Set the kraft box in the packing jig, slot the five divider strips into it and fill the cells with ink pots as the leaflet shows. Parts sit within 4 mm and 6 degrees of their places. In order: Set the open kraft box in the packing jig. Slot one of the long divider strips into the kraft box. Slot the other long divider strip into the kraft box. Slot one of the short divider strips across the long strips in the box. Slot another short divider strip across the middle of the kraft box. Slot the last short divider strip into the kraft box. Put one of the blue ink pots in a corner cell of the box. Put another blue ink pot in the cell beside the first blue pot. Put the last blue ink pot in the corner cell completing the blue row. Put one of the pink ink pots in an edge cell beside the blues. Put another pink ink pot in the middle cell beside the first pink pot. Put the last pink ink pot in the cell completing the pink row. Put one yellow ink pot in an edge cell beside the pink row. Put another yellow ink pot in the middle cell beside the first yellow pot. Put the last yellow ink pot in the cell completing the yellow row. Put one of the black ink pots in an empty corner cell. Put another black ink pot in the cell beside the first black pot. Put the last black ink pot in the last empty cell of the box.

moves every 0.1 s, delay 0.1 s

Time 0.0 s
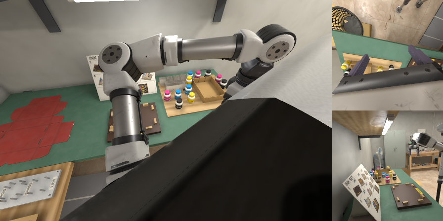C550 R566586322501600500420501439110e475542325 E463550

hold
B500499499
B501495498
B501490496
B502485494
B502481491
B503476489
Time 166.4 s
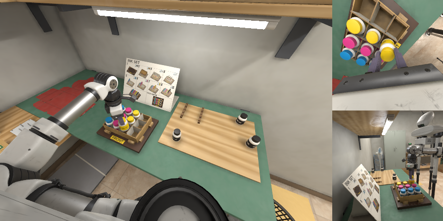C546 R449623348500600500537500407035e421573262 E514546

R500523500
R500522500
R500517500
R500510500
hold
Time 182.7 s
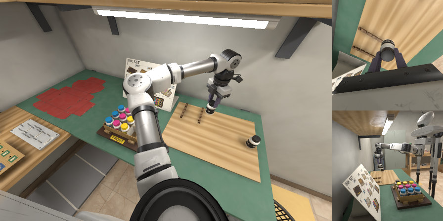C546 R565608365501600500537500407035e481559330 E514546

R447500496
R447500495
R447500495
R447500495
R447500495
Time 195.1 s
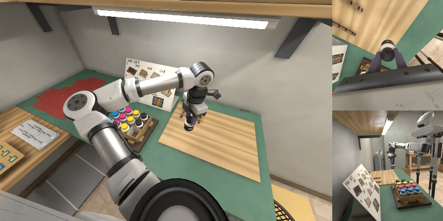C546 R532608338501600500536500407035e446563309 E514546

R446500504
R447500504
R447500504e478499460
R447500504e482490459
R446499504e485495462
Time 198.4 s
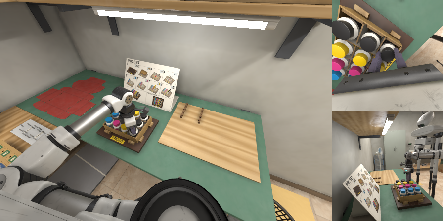C546 R462635343499600500537500407035e421578262 E514546

hold
R500500500
hold
hold
hold
R500489500
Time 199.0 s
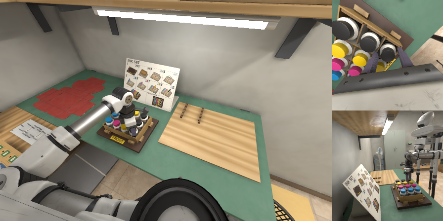C546 R462635343499600500537500407054e421578262 E514546

R500476500
R501464498
R503458495
R506458488
R509462482
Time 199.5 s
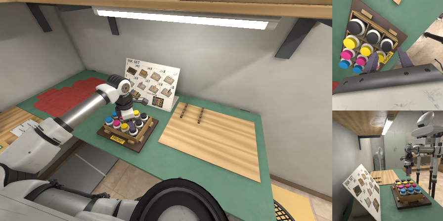C546 R463618341499600500537500407054e421571262 E514546

R509472481e501480487
R507482485e502478487
R504491492e502483491
hold
hold
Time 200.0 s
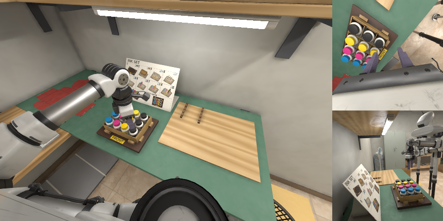C546 R466607334499600500537501407054e422560256 E514546

hold
hold
hold
hold
hold
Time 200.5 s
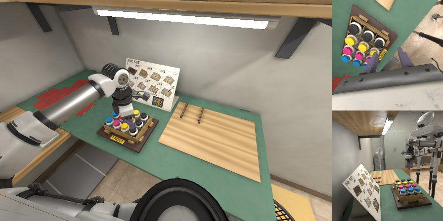C546 R466607334499600500537500407054e422559256 E514546

hold
hold
hold
hold
hold
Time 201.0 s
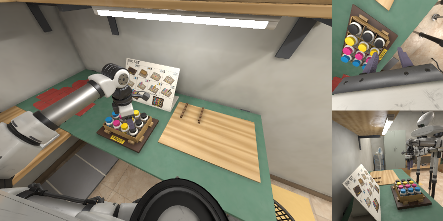C546 R466607334500600500537500407054e422559256 E514546

done
